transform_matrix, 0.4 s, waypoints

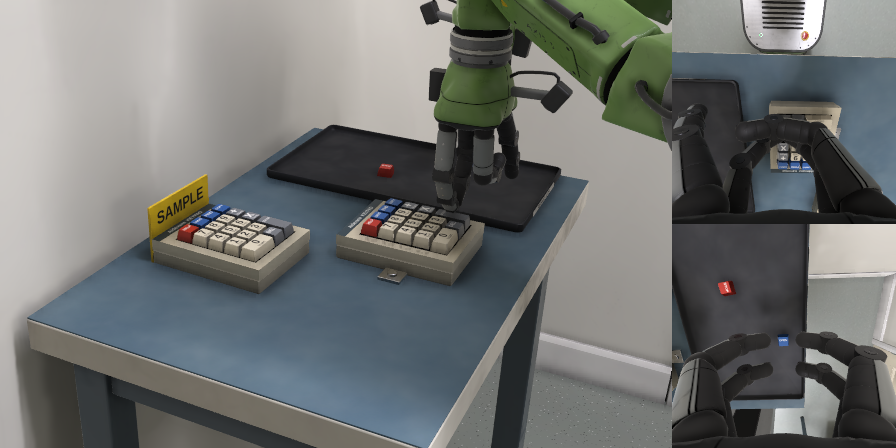R 442 -215 62, 15 0 -99, -1 -100 0, 24, tips 18 -20 131, 18 20 131, -18 20 130, -18 -20 131. L 364 8 60, -3 0 -100, 1 100 0, 44, tips 18 -29 103, 18 -89 139, -18 -6 147, -18 6 147. Base. Camera 126 841 452, 38 -81 -44, -90 -44 2
right matrix: 0.989 -0.007 0.147 0.442 -0.007 -1.000 0.001 -0.215 0.147 -0.002 -0.989 0.062; gripper: 0.024; thumb: 0.018 -0.020 0.131; index: 0.018 0.020 0.131; middle: -0.018 0.020 0.130; ring: -0.018 -0.020 0.131
left matrix: -1.000 0.005 -0.029 0.364 0.005 1.000 0.004 0.008 0.029 0.003 -1.000 0.060; gripper: 0.044; thumb: 0.018 -0.029 0.103; index: 0.018 -0.089 0.139; middle: -0.018 -0.006 0.147; ring: -0.018 0.006 0.147
base: 0.000 0.000 0.000

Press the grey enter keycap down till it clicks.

right matrix: 0.989 -0.007 0.149 0.440 -0.007 -1.000 0.001 -0.215 0.149 -0.002 -0.989 0.063; ring: -0.018 -0.021 0.131
left matrix: -1.000 0.006 -0.027 0.358 0.006 1.000 0.000 0.009 0.027 0.000 -1.000 0.035; gripper: 0.045; thumb: 0.018 -0.029 0.104; index: 0.018 -0.090 0.139; middle: -0.018 0.000 0.144; ring: -0.018 -0.001 0.144
